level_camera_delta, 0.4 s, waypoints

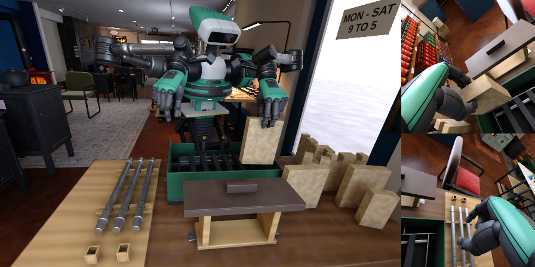R -80 172 552, 0 100 -1, -37 -1 -93, 20, tips 15 23 124, 15 71 126, 7 43 74, -10 40 66, -22 39 59. L 211 184 563, 0 100 0, -12 0 99, 25, tips 15 -28 124, 23 -67 125, 6 -68 125, -10 -42 56, -22 -42 51. Base. Camera 455, 2 38 92, 100 -4 0

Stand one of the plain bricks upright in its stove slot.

R501500501500500500501t500500500i500500499m500500500r500500499l500500500 L499554500499500500485t503477492i498514496m499511496r500501501l500500500 B500500500
